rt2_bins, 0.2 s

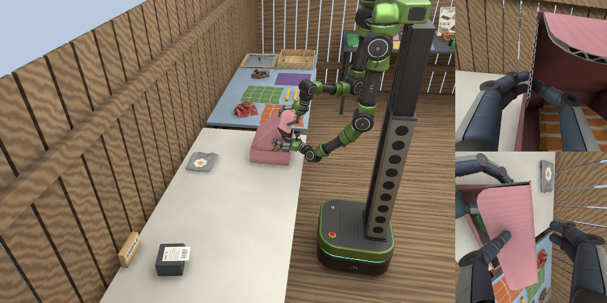R 495 51 274, 74 0 -67, 67 0 74, 63, tips 0 -42 146, 12 38 146, -12 37 146. L 536 126 168, 99 0 16, 0 -100 1, 0, tips 0 5 142, 12 -10 145, -12 -11 145. Base. Camera 306 1863 1299, 24 -79 -56, -97 -24 -7

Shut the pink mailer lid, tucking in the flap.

0 130 128 122 129 134 128 121 128 129 128 128 128 128 128 128 128 128 128 128 128 128 128 255 128 128 128 128 128 128 128 128 128 128 128 128
